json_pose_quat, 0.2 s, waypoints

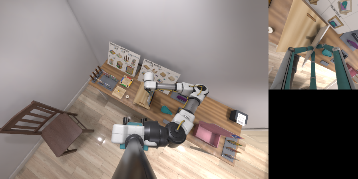R 402 -145 199, -7 -18 -98, -31 -93 19, 11, tips 0 -6 198, 14 7 200, -13 7 200. Base. Camera 31 -7 1233, 36 3 -93, 6 -100 -1
{"arm": {"position": [0.402, -0.145, 0.199], "rotation": [0.093, 0.983, -0.159, -0.021], "gripper": 0.011, "thumb": [0.000, -0.006, 0.198], "index": [0.014, 0.007, 0.200], "middle": [-0.013, 0.007, 0.200]}, "base": [0.000, 0.000, 0.000]}

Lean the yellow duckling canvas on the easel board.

{"arm": {"position": [0.412, -0.117, 0.189], "rotation": [0.148, 0.976, -0.158, -0.030], "gripper": 0.000, "thumb": [0.000, 0.001, 0.196], "index": [0.013, 0.001, 0.198], "middle": [-0.013, 0.002, 0.199]}}
